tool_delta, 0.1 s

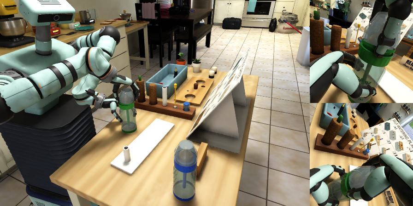R -123 390 701, 0 100 0, 93 0 38, 49, tips 14 8 104, 17 69 105, 3 71 105. L -128 469 699, 56 51 -66, -76 0 -65, 53, tips 13 -8 104, 18 -73 105, 4 -74 105. Base. Camera 1331, -2 51 86, 100 4 0

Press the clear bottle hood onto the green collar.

R498500505500500500485t503548482i500470492m500481495 L500500501500500500485t504453483i498533493m500518497
